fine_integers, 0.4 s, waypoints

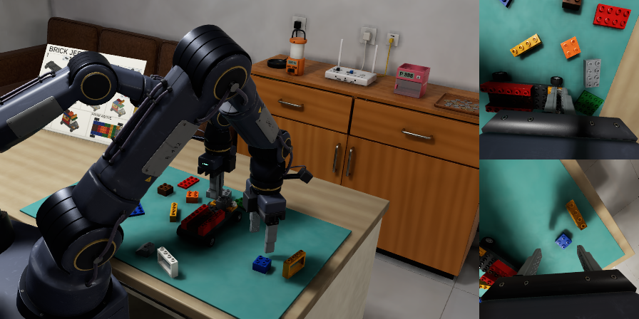R 437 -332 83, 0 0 -100, -59 -81 0, 71. L 563 -122 64, 0 1 -100, 100 6 0, 8. Base. Camera -393 -779 719, 77 47 -43, 54 -84 5
43737,-33249,8290,-29835,9768,51,7070,56274,-12208,6401,-21497,-22866,-74,833,0,0,0

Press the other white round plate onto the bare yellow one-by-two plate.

43745,-33249,8294,-29833,9768,52,7070,56262,-12246,6357,-21497,-22859,-64,1832,-11,7,0
